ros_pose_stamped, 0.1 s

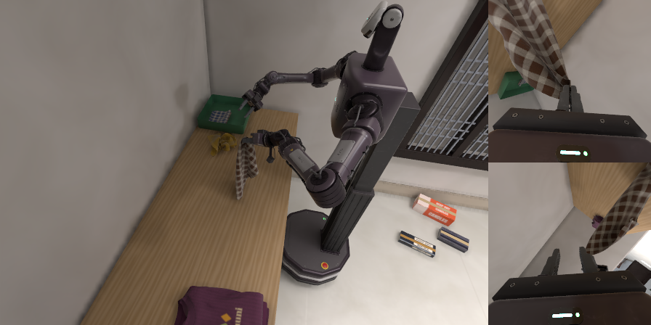R 564 -95 406, 32 92 -22, -72 9 -69, 38. L 505 110 389, 82 -32 -47, 56 60 57, 2. Base. Camera 332 998 1145, 14 -70 -70, -98 -22 2
right_pose: {position: {x: 0.5636, y: -0.0948, z: 0.4059}, orientation: {x: -0.662, y: 0.415, z: 0.138, w: 0.609}}
right_gripper: {position: 0.0378}
left_pose: {position: {x: 0.5054, y: 0.1104, z: 0.3888}, orientation: {x: 0.437, y: 0.737, z: 0.084, w: 0.508}}
left_gripper: {position: 0.0020}
base: {forward: 0.0000, left: 0.0000, turn_left: 0.000}

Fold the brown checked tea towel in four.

right_pose: {position: {x: 0.5521, y: -0.0981, z: 0.3838}, orientation: {x: -0.615, y: 0.468, z: 0.150, w: 0.617}}
right_gripper: {position: 0.0348}
left_pose: {position: {x: 0.5128, y: 0.1188, z: 0.4006}, orientation: {x: 0.474, y: 0.725, z: 0.126, w: 0.484}}
left_gripper: {position: 0.0000}
base: {forward: 0.0001, left: -0.0002, turn_left: 0.000}
